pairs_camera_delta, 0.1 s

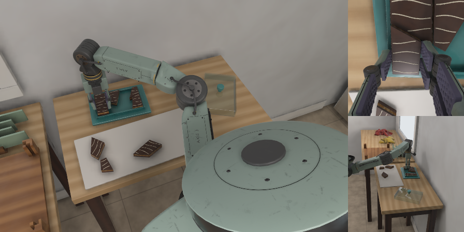R -285 -49 1106, -2 63 78, 94 -25 22, 41. Base. Camera 888, 2 -63 -78

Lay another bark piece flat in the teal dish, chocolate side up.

position x=+0 y=+2 z=+2 grip=-2 | base forward=+0 left=+0 turn_left=+0.0
